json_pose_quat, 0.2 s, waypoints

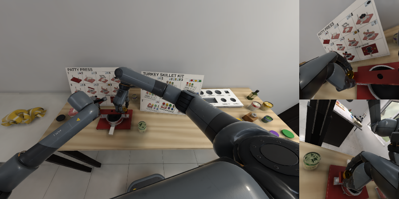R 538 33 132, 0 0 -100, -71 71 0, 24, tips 17 25 124, 25 66 125, 6 65 125, -13 41 67. L 581 197 133, 1 -1 -100, -97 -26 -1, 25, tips 17 -26 124, 25 -68 125, 6 -66 125, -13 -40 67. Base. Camera 126 -21 646, 65 -18 -74, -27 -96 0
{"right": {"position": [0.538, 0.033, 0.132], "rotation": [0.002, -0.383, 0.924, 0.000], "gripper": 0.024, "thumb": [0.017, 0.025, 0.124], "index": [0.025, 0.066, 0.125], "middle": [0.006, 0.065, 0.125], "ring": [-0.013, 0.041, 0.067]}, "left": {"position": [0.581, 0.197, 0.133], "rotation": [0.002, 0.794, -0.608, 0.008], "gripper": 0.025, "thumb": [0.017, -0.026, 0.124], "index": [0.025, -0.068, 0.125], "middle": [0.006, -0.066, 0.125], "ring": [-0.013, -0.040, 0.067]}, "base": [0.000, 0.000, 0.000]}

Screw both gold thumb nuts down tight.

{"right": {"position": [0.538, 0.033, 0.131], "gripper": 0.007, "thumb": [0.019, 0.043, 0.119], "index": [0.024, 0.055, 0.122], "middle": [0.006, 0.060, 0.122], "ring": [-0.013, 0.041, 0.064]}, "left": {"position": [0.581, 0.197, 0.132], "gripper": 0.009, "thumb": [0.018, -0.038, 0.121], "index": [0.025, -0.064, 0.124], "middle": [0.006, -0.059, 0.122], "ring": [-0.013, -0.041, 0.066]}}
